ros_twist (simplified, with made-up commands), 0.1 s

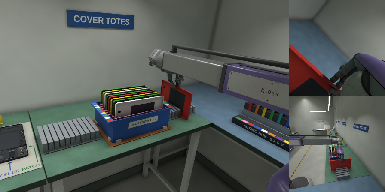R 821 -200 171, -13 -23 -96, -2 -97 24, 9, tips 15 36 122, 23 62 123, 6 59 123, -9 31 78, -18 32 70. Base. Camera 51 597 539, 74 -55 -38, -57 -82 9

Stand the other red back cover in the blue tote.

twist: {linear: {x: 0.000, y: 0.000, z: 0.000}, angular: {x: 0.00, y: 0.00, z: 0.00}}
gripper: {position: 0.002}
thumb: {thumb_x: -0.003, thumb_y: 0.018, thumb_z: 0.000}
index: {index_x: 0.000, index_y: -0.014, index_z: -0.004}
middle: {middle_x: 0.000, middle_y: -0.018, middle_z: 0.000}
ring: {ring_x: 0.000, ring_y: 0.000, ring_z: 0.000}
little: {little_x: 0.000, little_y: 0.000, little_z: 0.000}
cmd_vel: {linear: {x: 0.000, y: 0.000}, angular: {z: 0.00}}
